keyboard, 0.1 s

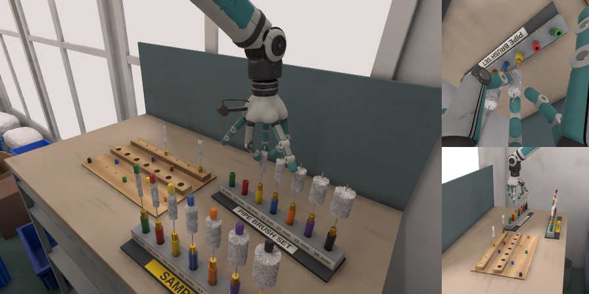R 115 320 571, 8 99 -8, 75 -1 66, 29, tips 0 -23 146, 109 -35 133, 13 18 147, -14 18 146, -110 -36 132. Base. Camera 517, 1 47 88, 100 -2 0

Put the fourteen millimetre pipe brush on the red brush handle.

> a5 r12 w5 x1 thumb 0 2 0
